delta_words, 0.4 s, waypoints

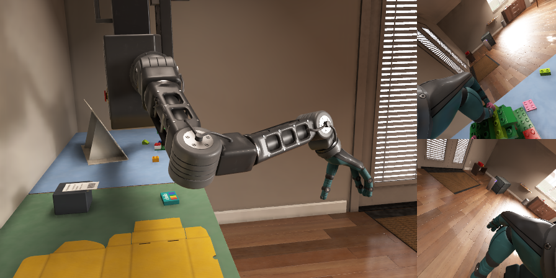R 354 408 1027, 0 100 0, 97 0 25, 96, tips 15 -12 123, 21 106 124, 4 106 125, -13 107 122. L -234 407 2128, 9 99 5, -99 9 -8, 3, tips 15 -34 124, 16 -59 125, 7 -45 62, -10 -43 56. Base. Camera 1334, -1 23 97, 100 3 0

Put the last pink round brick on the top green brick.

R right 0t500500500 L left 2 down 5 near 1 close 3t502480493i504520492m500500500r500500500 B500500500
